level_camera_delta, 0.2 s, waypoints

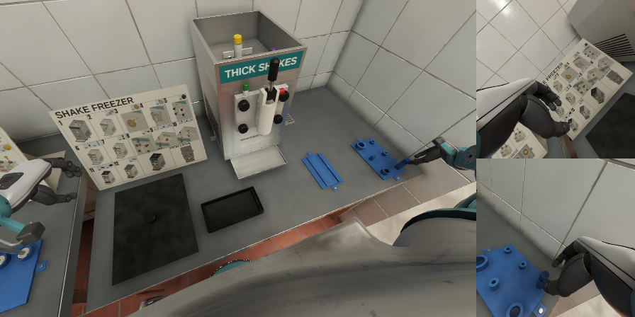R 660 539 373, -20 94 28, 81 0 58, 20, tips 16 22 124, 15 70 125, 7 44 74. L -392 375 186, -6 95 31, 17 31 -93, 36, tips 16 -21 124, 24 -72 125, 6 -72 125. Base. Camera 1344, 0 82 57, 100 0 0

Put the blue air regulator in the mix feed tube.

R497515505500500500497t500503499i500496499m500500499 L500500500500500500501t500500500m500500500
